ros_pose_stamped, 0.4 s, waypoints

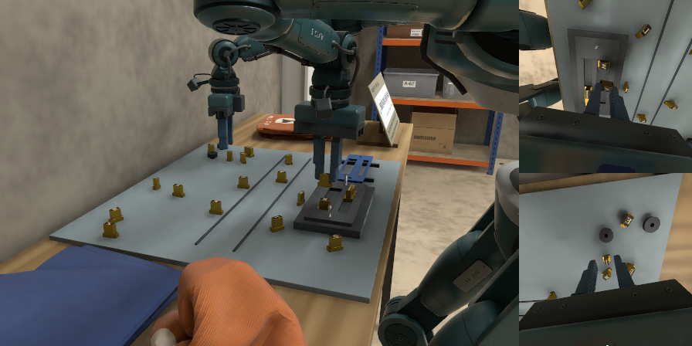R 593 -160 57, 0 1 -100, 13 -99 -1, 31. L 299 54 84, 0 -1 -100, 99 -13 0, 16. Base. Camera 144 796 355, 33 -88 -34, -94 -35 -1
right_pose: {position: {x: 0.5928, y: -0.1604, z: 0.0565}, orientation: {x: -0.998, y: -0.066, z: -0.001, w: 0.004}}
right_gripper: {position: 0.0310}
left_pose: {position: {x: 0.2992, y: 0.0542, z: 0.0841}, orientation: {x: 0.752, y: 0.659, z: -0.002, w: 0.004}}
left_gripper: {position: 0.0161}
base: {forward: 0.0000, left: 0.0000, turn_left: 0.000}

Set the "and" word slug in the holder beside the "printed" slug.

right_pose: {position: {x: 0.5927, y: -0.1604, z: 0.0559}, orientation: {x: -0.998, y: -0.066, z: 0.000, w: 0.004}}
left_pose: {position: {x: 0.2931, y: 0.0645, z: 0.0591}, orientation: {x: 0.703, y: 0.711, z: -0.001, w: 0.004}}
left_gripper: {position: 0.0113}
base: {forward: -0.0001, left: 0.0000, turn_left: 0.000}
